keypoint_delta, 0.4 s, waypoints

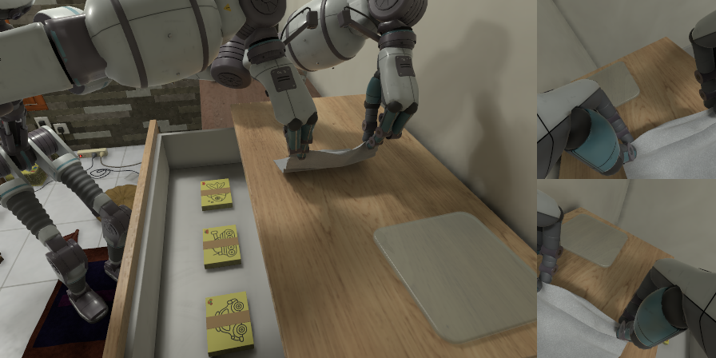R 60 336 518, 13 98 15, 26 11 -96, 0, tips 22 48 154, 25 64 155, 9 56 79. L 210 334 556, -16 99 5, -25 -9 97, 0, tips 23 -48 152, 25 -67 154, 9 -56 79. Camera 1377, 1 62 79, 100 -1 0

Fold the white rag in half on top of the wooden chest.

R507523471498498509501500500t504540481i508461479m500500500 L507523470501500506501501506t503467485i506530485m500500500
